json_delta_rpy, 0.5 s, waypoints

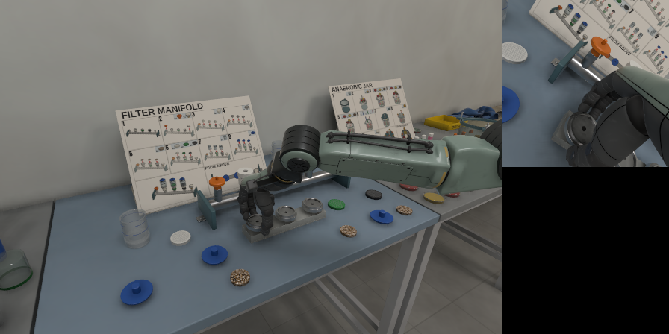R 625 143 43, 0 0 -100, 90 -43 0, 53, tips 20 19 149, 31 91 150, 8 91 150, -13 48 79. Camera 293 628 473, 53 -73 -43, -81 -58 0

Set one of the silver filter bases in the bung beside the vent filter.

{"arm": {"position": {"x": 0.5, "y": -1.2, "z": 11.8}, "grip": 0.30, "thumb": {"thumb_x": 2.1, "thumb_y": 27.6, "thumb_z": -5.3}, "index": {"index_x": -1.2, "index_y": -14.3, "index_z": -2.0}, "middle": {"middle_x": 0.0, "middle_y": -13.4, "middle_z": -2.9}, "ring": {"ring_x": 0.0, "ring_y": 0.6, "ring_z": -5.0}}}
